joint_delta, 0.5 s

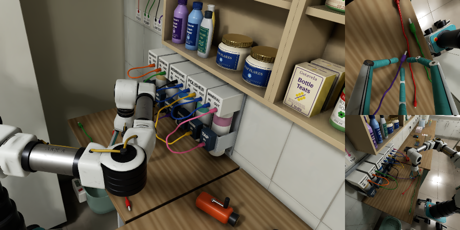R joints 97 49 -90 107 -87 94 116, 472 -165 49, -4 -2 -100, -52 85 0, 29, tips 0 -21 200, 18 10 200, -18 10 199. Torso joints 292. Base. Camera 126 -899 780, 51 67 -54, 82 -57 8

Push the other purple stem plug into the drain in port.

R472574516587443402470500t500500500i501500500m500500500 B500500500
